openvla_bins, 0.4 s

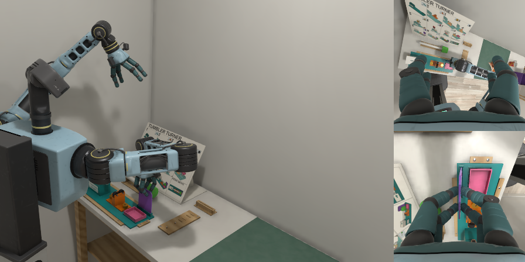R -226 266 1543, -6 93 36, -68 22 -70, 0, tips 19 -5 131, 19 8 131, -19 7 131, -19 -6 131. L -276 -214 1454, 41 78 47, 83 -11 -55, 112, tips 19 66 131, 19 -66 131, -19 -66 131, -19 66 131. Base. Camera 1697, 7 -93 -35

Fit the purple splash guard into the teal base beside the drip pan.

128 129 128 128 128 128 0 128 116 133 128 144 136 128 146 137 128 112 135 128 128 128 128 128 128 255 128 128 128 128 128 128 128 128 128 128 128 128 128 128 128
